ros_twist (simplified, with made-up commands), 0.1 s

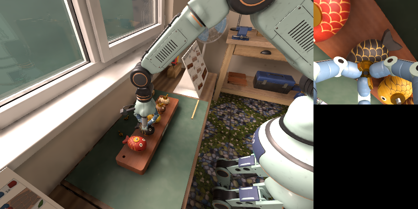R 519 119 113, 0 0 -100, 34 -94 0, 11, tips 0 -14 131, 12 7 132, -12 4 134. Base. Camera 297 513 592, 31 -72 -63, -92 -39 -1

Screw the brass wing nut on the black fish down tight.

twist: {linear: {x: 0.000, y: 0.000, z: 0.000}, angular: {x: 0.07, y: 0.01, z: -1.01}}
gripper: {position: 0.000}
thumb: {thumb_x: 0.000, thumb_y: 0.000, thumb_z: 0.000}
index: {index_x: 0.000, index_y: 0.000, index_z: 0.000}
middle: {middle_x: 0.000, middle_y: 0.000, middle_z: 0.000}
cmd_vel: {linear: {x: 0.000, y: 0.000}, angular: {z: 0.00}}
